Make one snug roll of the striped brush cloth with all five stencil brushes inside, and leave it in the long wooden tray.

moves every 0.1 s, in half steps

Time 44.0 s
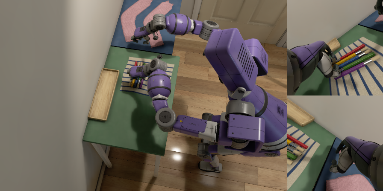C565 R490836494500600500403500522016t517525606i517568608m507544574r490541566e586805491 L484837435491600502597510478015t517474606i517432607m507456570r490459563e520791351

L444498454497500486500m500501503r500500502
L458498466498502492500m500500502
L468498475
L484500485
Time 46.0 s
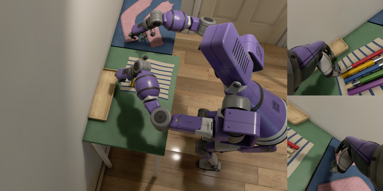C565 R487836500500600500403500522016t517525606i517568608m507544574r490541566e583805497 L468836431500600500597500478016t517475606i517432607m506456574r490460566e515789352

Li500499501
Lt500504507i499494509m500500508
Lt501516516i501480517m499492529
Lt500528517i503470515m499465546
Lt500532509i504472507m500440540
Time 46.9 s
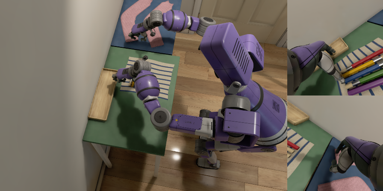C565 R487836500500600500403500522016t517525606i517568608m507544574r490541566e583805497 L468836431500600500597500478096t516511623i523397625m506398625r490460566e515789352

Li501497499
Rt500500501i499501501m500500501
Rt500496507i499507509m499500509
Rt501484515i501520516m498508528
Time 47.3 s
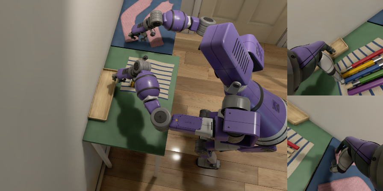C565 R487836500500600500403500522016t517525607i517569609m507544574r490541566e583805497 L468836431500600500597500478096t515512623i524396625m506394626r490460566e515789352

Rt499471517i503530515m499534546
Rt499469510i506528507m500557541
Rt498478501i506516500m501547523
Rt498489498i504506499m502530504
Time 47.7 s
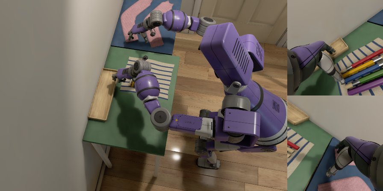C565 R487836500500600500403500522091t516492624i522604625m505593626r490541566e583805497 L468836431500600500597500478096t515512623i524395625m506394626r490460566e515789352

Rm501514499
hold
hold
R499500494t500504501i500496501m500494500 L499500497t500491502i500505501m500504500
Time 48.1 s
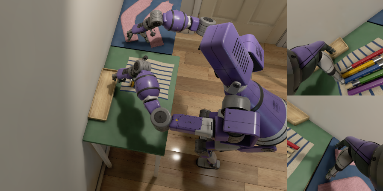C565 R487836500500600500403500522096t515488623i523606624m506606625r490541566e583805497 L468836431500600500597500478096t515512623i524395625m506394626r490460566e515789352

R495500490t500510501i500490501m500488500 L498500496t500486502i500510501m500510500
R494500484t500515501i500488501m500488500 L497500493t500485501i500511500m500511500
R495500482t500514501i500488500m500488500 L497500493t500489500m500511500
R494500480t500513500i500489500m500488500 L498498492t499492499i500507499m500511500
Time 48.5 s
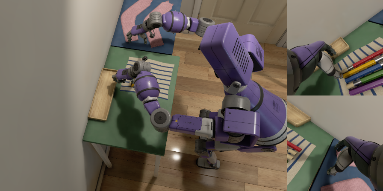C565 R486836497500600500403500522076t515502624i523593626m506593625r490541566e582806496 L468836430500600500597500478074t516496625i524408626m506405626r490460566e515789351

R492500479t500513500i500489500m500488500 L498498492t499489500i500511500m500511500
R488500474t500512500i500489500m500488500 L496500491t500488500i500512500m500512500
R488500471t500511500i500489500m500488500 L496500491t500489500i500512500m500512500
R488500466t500510500i500489500m500488500 L496500488t500491500i500512500m500512500
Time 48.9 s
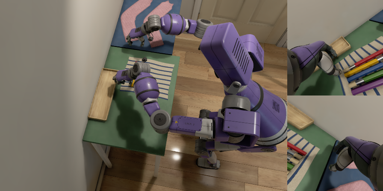C565 R483836491500600500403500522047t515516625i523579626m506577625r490541566e579807494 L467836428500600500597500478048t515484625i524421625m506420626r490460566e514789349

R488500466t500509500i500488500m500488500 L496502488t500491500i500512500m500513500
R487500465t500509500i500494500m500495500 L496502491t500491500i500510500m500508500
R487500465t500503500i500494500m500496500 L496504491t500497500m500506500
R487502468t500504500m500498500 L496504491t500496500i500503500m500504500
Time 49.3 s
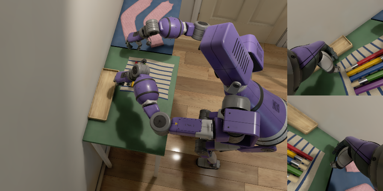C565 R481836485500600500403500522027t515526625i523569626m506567625r490541566e575808492 L467836426500600500597500478027t515475625i524433626m506432626r490460566e514789347

R489504469t500502499i500497499 L496506491498500499500t500497499i500502499m500504499
R489504472t501508498i500495499m500495499r500500498 L497508493t500498500i500501500m500501500
R490504475t500501500i501500500m500499500r500500501 L499508494t500499500
R491506477m500501500 L499508497m500499500
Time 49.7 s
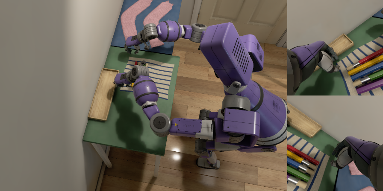C565 R478836478500600500403500522017t515531623i523563625m506563625r490541565e572809489 L466838424500600499597500478022t515472624i524435625m506435626r490460566e514790346

R493510481 L499508497
R496512488 L500508500501500498500
R496514491 L500508500
R499512494 L500506500
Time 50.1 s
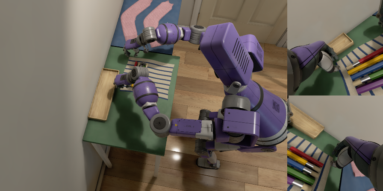C565 R477839475500600500403500522022t515529624i524565625m506566625r490541566e571811488 L466840424501600500597499478022t515472625i524435626m506434625r490460566e514791346

R499512497 L500504500
L500502500
hold
hold
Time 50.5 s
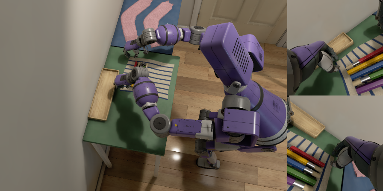C565 R477840474500600500403500522022t515529624i524566625m506566625r490541566e571811487 L466840424501600500597499478022t515472625i524435626m506434625r490460566e514791346

R502514504 L501514498
R504528505498500499500 L500528496
R503532502 L499532497
R501524498 L500526500
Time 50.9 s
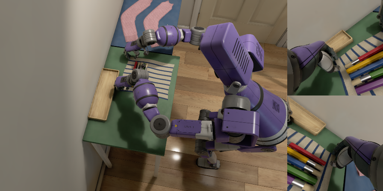C565 R478845475501600499403501522022t515529624i524566625m506566625r490541566e572813487 L466845423501600500597499478022t515472625i524435626m506434625r490460566e515794346

R500514500 L502516501
hold
Li500499500
R500504500i499500500
Rt500503500i500497500m500498500 Lt500496500i500502500m500503500
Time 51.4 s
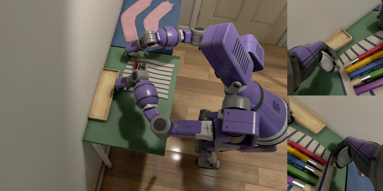C565 R477846474500600499402501522022t515528624i524565625m506566625r490541566e573814487 L466846423500600500597500478022t515472625i523435625m506435625r490460566e515795346

R503504499t500505500i500495500m500495500 L503506499t500494500i500504500m500505500
R504504500t500505500 L506506499
R507504500t500505500i500495500m500495500 L507506497t501494500i500505500m500505500
R506504499t500505500i500495500m500495500 L505506496t501494500i500505500m500505500
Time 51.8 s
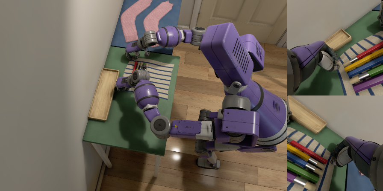C565 R479846474500600499403501522010t515534624i524559625m506560625r490541566e573814487 L467846423501600500597499478011t515466625i523440625m506440625r490460566e515795345

R506504499t500504500i500495500m500495500 L506506499t501494500i500505500m500505500
R506506499t500505500i500495500m500495500 L506506499t500494499i500505500m500505500e498496499
R507506500t500505500i500495500m500495500 L506506499t500493499i500505500m500505500
R507504500t500505500i500495500m500495500 L504506498t500494500i500505500m500505500
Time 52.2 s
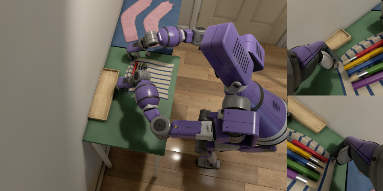C565 R480846474500600499403500522000t515539625i524553626m506554625r490541566e574814488 L468846423501600500597500478000t515460624i524446626m506446625r490460566e514794344

Rt500505500i500495500m500495500 L504506498i500505500m500505500
Rt500506500i499494499m500495500 Lt500494499i500506499m500506499
Rt500507499i499494498m500494499 Lt500497499i500504499m500502499
Rt500507497m500497498r500500499 Lt501491497i499505498m499504498
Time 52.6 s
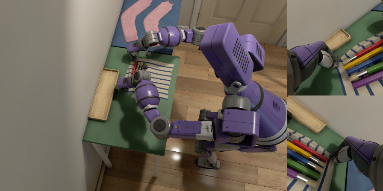C565 R480846474500600499403500522000t515539626i525551626m507551627r490541566e575814488 L469846423500600500597500478000t515461626i525449626m507448626r490460566e514794344

Rt500512496i498493498m499494497r500500497 L501506498t501486496i498506498m499506497r500500497
R500504500t501517494i497492497m499493496 L501504498t501484494i498507497m499508496
R500500500r500500497 L499502497r500500497
R502498501r500500497 L499500497r500500497
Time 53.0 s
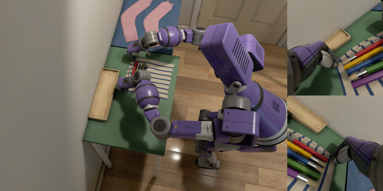C565 R480846474501600499403501522000t515540626i525550626m506551626r490541563e574814488 L469846423501600500597499478000t515459625i525449626m506448626r490460563e514794344

R504496500 L504496498
R510492499r500500497e506490509 L509492496r500500497
R513484499r500500497 L512486496r500499497
R514476497 L514480497t501486495
